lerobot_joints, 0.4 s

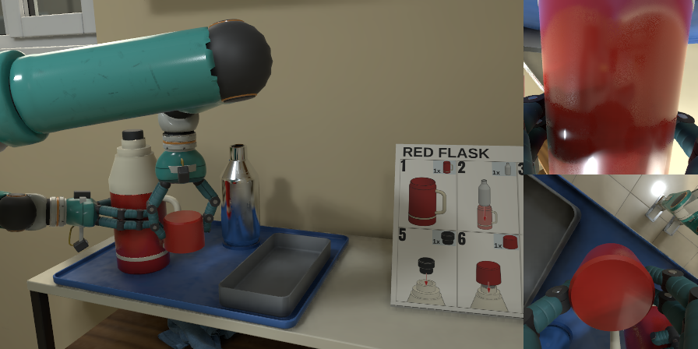R joints 78 89 -73 122 94 -77 -77, 377 -315 131, -1 1 -100, -61 79 2, 64, tips 0 -41 145, 12 41 146, -12 40 146. L joints 60 24 -78 108 -29 -51 -6, 453 -162 125, 72 -68 -14, 69 73 1, 104, tips 0 61 146, 12 -60 147, -12 -59 147. Torso joints 474. Base. Camera -357 -781 431, 90 38 -23, 38 -92 -3
{"right_j1.pos": 78.2, "right_j2.pos": 88.5, "right_j3.pos": -72.6, "right_j4.pos": 121.7, "right_j5.pos": 93.9, "right_j6.pos": -77.4, "right_j7.pos": -76.8, "right_grip.pos": 51, "right_thumb_x.pos": 0.0, "right_thumb_y.pos": -40.8, "right_thumb_z.pos": 144.8, "right_index_x.pos": 11.5, "right_index_y.pos": 41.2, "right_index_z.pos": 146.2, "right_middle_x.pos": -11.5, "right_middle_y.pos": 39.5, "right_middle_z.pos": 146.3, "left_j1.pos": 60.0, "left_j2.pos": 24.0, "left_j3.pos": -78.4, "left_j4.pos": 107.9, "left_j5.pos": -29.3, "left_j6.pos": -51.4, "left_j7.pos": -5.8, "left_grip.pos": 82, "left_thumb_x.pos": 0.0, "left_thumb_y.pos": 60.9, "left_thumb_z.pos": 145.6, "left_index_x.pos": 11.5, "left_index_y.pos": -60.5, "left_index_z.pos": 146.9, "left_middle_x.pos": -11.5, "left_middle_y.pos": -59.5, "left_middle_z.pos": 146.9, "t1.pos": 474.4, "forward.pos": 0.0, "left.pos": 0.0, "turn_left.pos": 0.0}

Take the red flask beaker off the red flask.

{"right_j1.pos": 69.8, "right_j2.pos": 84.1, "right_j3.pos": -76.1, "right_j4.pos": 119.3, "right_j5.pos": 83.8, "right_j6.pos": -69.1, "right_j7.pos": -76.9, "right_grip.pos": 39, "right_thumb_x.pos": 0.0, "right_thumb_y.pos": -0.8, "right_thumb_z.pos": 131.5, "right_index_x.pos": 11.5, "right_index_y.pos": 8.0, "right_index_z.pos": 138.2, "right_middle_x.pos": -11.5, "right_middle_y.pos": 8.1, "right_middle_z.pos": 138.4, "left_j1.pos": 59.7, "left_j2.pos": 23.9, "left_j3.pos": -78.7, "left_j4.pos": 107.5, "left_j5.pos": -29.4, "left_j6.pos": -51.3, "left_j7.pos": -5.7, "left_grip.pos": 70, "left_thumb_x.pos": 0.0, "left_thumb_y.pos": 17.4, "left_thumb_z.pos": 142.3, "left_index_x.pos": 11.5, "left_index_y.pos": -23.7, "left_index_z.pos": 146.0, "left_middle_x.pos": -11.5, "left_middle_y.pos": -23.7, "left_middle_z.pos": 146.0, "t1.pos": 473.9, "forward.pos": -0.1, "left.pos": -0.1, "turn_left.pos": 0.0}
